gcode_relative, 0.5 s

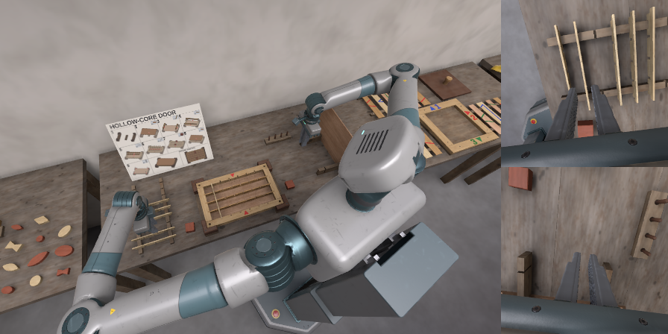R 463 -297 942, 0 0 -100, 97 -26 0, 14. L 483 488 921, 0 -1 -100, 96 -28 0, 24. Base. Camera 15 349 1904, 42 -31 -85, -57 -82 2

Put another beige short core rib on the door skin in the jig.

T2 G91 G1 X0.2 Y-0.1 Z0.1
